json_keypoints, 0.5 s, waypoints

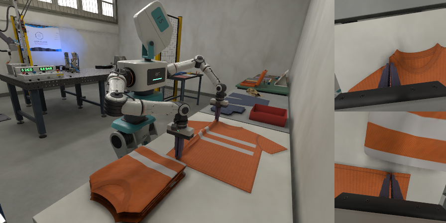R 445 -226 832, 1 1 -100, -100 4 -1, 6. L 468 403 832, 1 0 -100, 100 -3 1, 4. Base. Camera 772 -935 1349, -47 82 -34, 86 51 5
{"right": {"points": [443.5, -226.7, 952.2, 457.7, -226.5, 832.3, 431.6, -225.5, 832.1]}, "left": {"points": [466.0, 403.0, 952.3, 479.5, 402.8, 832.5, 455.7, 403.6, 832.2]}, "base": [0.0, 0.0, 0.000]}

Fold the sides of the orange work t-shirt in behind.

{"right": {"points": [451.0, -227.6, 1002.7, 468.5, -228.3, 883.3, 443.4, -227.3, 882.3]}, "left": {"points": [473.6, 404.2, 1002.6, 488.8, 403.9, 883.1, 468.8, 404.6, 882.3]}}
